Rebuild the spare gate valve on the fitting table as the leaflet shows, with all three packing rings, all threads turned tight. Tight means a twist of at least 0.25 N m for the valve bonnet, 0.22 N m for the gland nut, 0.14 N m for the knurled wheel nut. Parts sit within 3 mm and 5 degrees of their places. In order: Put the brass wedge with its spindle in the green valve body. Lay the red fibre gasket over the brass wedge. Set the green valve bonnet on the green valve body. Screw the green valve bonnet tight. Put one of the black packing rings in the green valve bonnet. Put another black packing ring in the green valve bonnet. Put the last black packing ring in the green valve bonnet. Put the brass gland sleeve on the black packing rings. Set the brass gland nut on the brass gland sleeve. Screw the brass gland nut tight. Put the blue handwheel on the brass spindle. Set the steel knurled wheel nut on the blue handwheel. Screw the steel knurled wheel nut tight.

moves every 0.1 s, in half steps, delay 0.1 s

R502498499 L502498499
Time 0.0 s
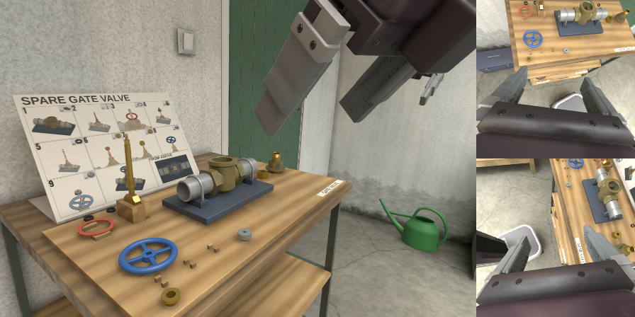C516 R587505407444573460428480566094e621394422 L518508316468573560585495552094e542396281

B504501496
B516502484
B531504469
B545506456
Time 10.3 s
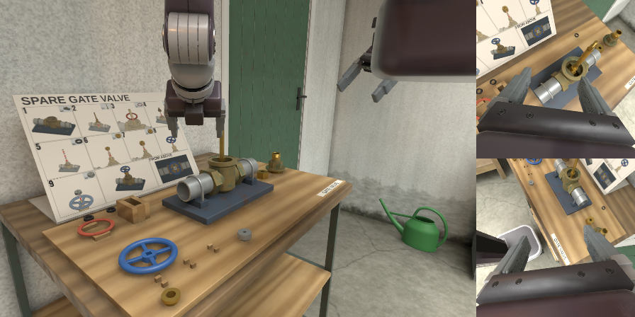C516 R573505428435573477448480583094e610394434 L477527398492569572599500511082e490419350

L410548448501484502500
L413550448501484502500
L416554448501484502500
L416558451501484502500
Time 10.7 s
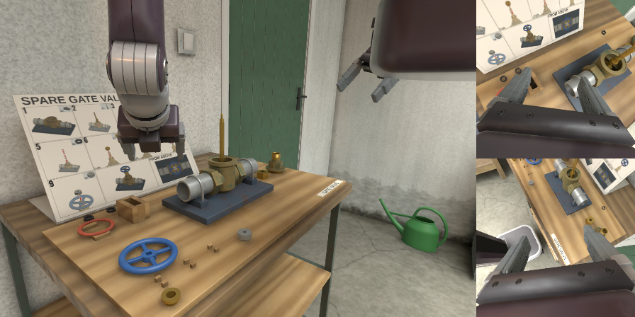C516 R573505428435573477448480583094e610394434 L458538387484568572598500521082e479430340

L418562454501484502500
L424562457501484502500
L434560460501486502500
L449546468501488502500
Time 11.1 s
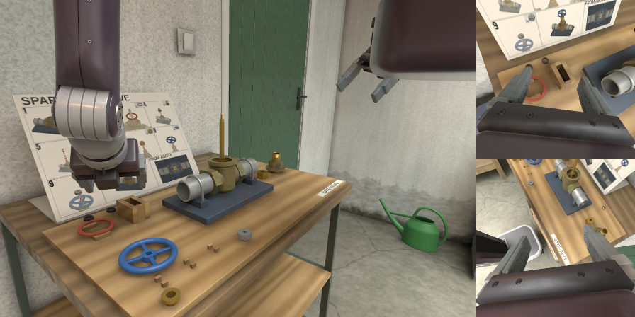C516 R573505428436573477448480583094e610394434 L441551378477567571595500531082e472445332

L466532479501492502500
L482516489
hold
hold
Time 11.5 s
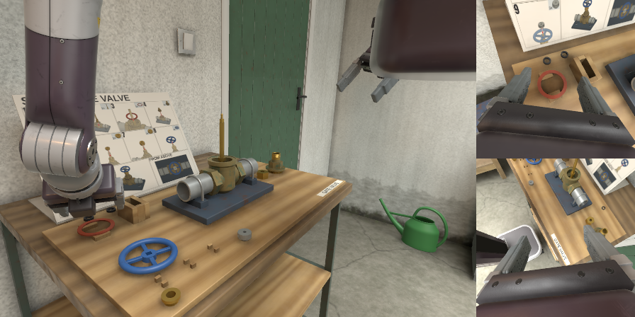C516 R573505428436573477448480583094e610394434 L433558373473566570593500536082e470455328

hold
hold
L500510503
L501522507
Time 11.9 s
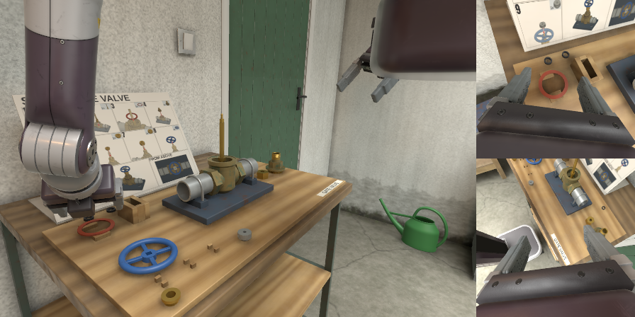C516 R573505428436573477448480583094e610394434 L433558373473566570593500537082e470455328

L499530508
L498532510
L498528510
L501522507500498500500
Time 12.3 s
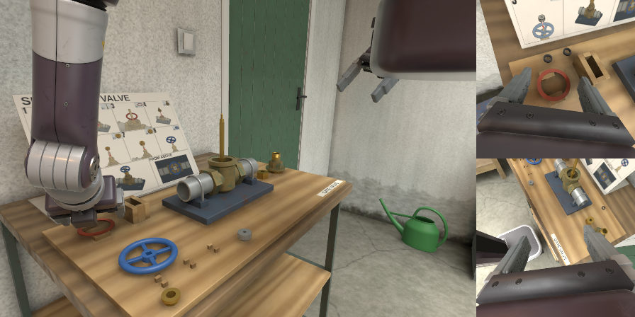C516 R573505428436573477448480583094e610394434 L432565375473566570593500536082e471461329

L501512502
hold
hold
L502498499500500500480
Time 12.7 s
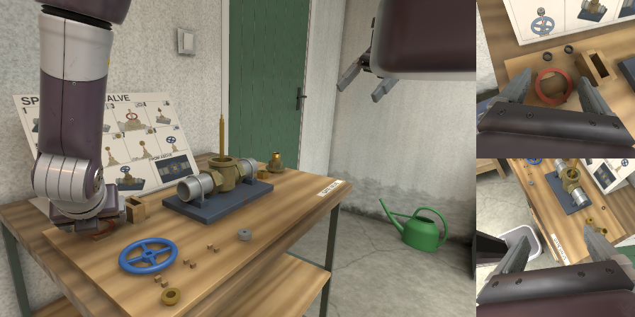C516 R573505428436573477448480583094e610394434 L432568376472566570593500537082e472465330

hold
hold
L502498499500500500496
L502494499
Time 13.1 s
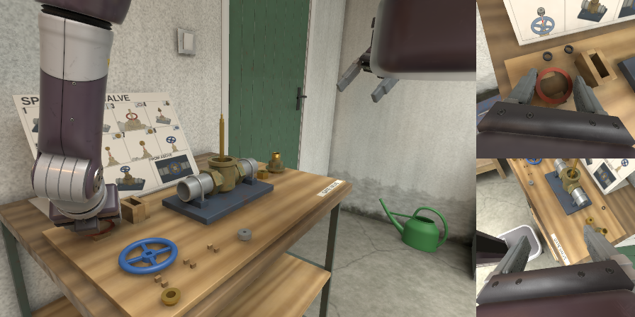C516 R573505428436573477448480583094e610394434 L432568376472566570593500537065e472465330

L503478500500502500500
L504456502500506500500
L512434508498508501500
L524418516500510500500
